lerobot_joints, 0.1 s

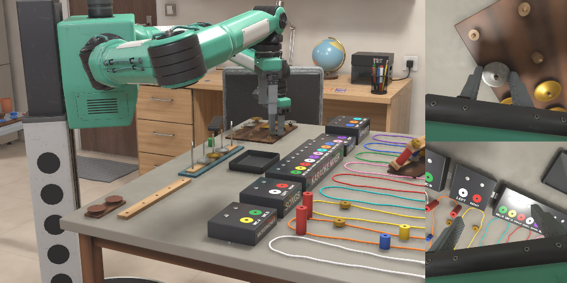R joints 107 68 -94 120 -78 97 -127, 461 -323 245, 0 0 -100, 0 100 0, 110. L joints 88 40 -104 93 87 -75 74, 609 225 27, 0 0 -100, -35 94 0, 44. Torso joints 584. Base. Camera 156 -1776 569, 11 96 -27, 99 -12 -2
{"right_j1.pos": 107.4, "right_j2.pos": 67.9, "right_j3.pos": -94.3, "right_j4.pos": 120.0, "right_j5.pos": -77.7, "right_j6.pos": 96.9, "right_j7.pos": -127.3, "right_grip.pos": 100, "left_j1.pos": 87.8, "left_j2.pos": 39.9, "left_j3.pos": -104.0, "left_j4.pos": 93.1, "left_j5.pos": 87.4, "left_j6.pos": -75.3, "left_j7.pos": 74.0, "left_grip.pos": 40, "t1.pos": 584.1, "forward.pos": 0.0, "left.pos": 0.0, "turn_left.pos": 0.0}

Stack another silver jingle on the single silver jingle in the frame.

{"right_j1.pos": 107.4, "right_j2.pos": 68.0, "right_j3.pos": -94.3, "right_j4.pos": 120.1, "right_j5.pos": -77.7, "right_j6.pos": 96.9, "right_j7.pos": -127.3, "right_grip.pos": 100, "left_j1.pos": 89.0, "left_j2.pos": 40.2, "left_j3.pos": -103.3, "left_j4.pos": 93.7, "left_j5.pos": 88.3, "left_j6.pos": -76.8, "left_j7.pos": 74.0, "left_grip.pos": 32, "t1.pos": 584.2, "forward.pos": 0.1, "left.pos": -0.1, "turn_left.pos": 0.0}
